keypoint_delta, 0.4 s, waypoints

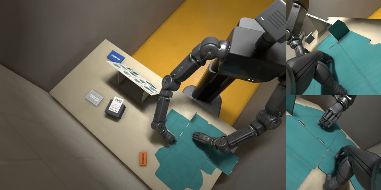R 125 1261 125, 5 100 -5, 77 -7 -63, 32, tips 14 8 92, 13 68 92, 5 37 63, -8 34 56, -18 33 50. L 347 1251 124, -3 100 1, 82 3 -57, 81, tips 13 11 102, 18 -89 104, 3 -90 104, -11 -90 102, -24 -88 86. Base. Camera 1264, -5 94 35, 100 6 0

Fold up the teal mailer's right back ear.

R506477494512499490489501508t499506498i500500500m500500501r500499500l500499500 L497514502500497503512503493t502494501i500500500m496498501l500500500 B500500500
